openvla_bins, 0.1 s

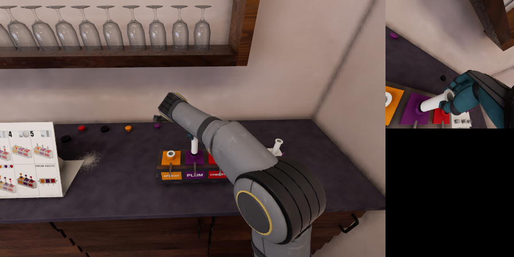R 5 22 656, 9 76 64, 46 -60 65, 19, tips 12 23 104, 18 53 105, 3 55 105. Base. Camera 662, 0 -78 -63

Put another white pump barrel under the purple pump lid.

128 131 130 128 128 128 13 128 128 128 128 128 128 128 128 128 128 128 128
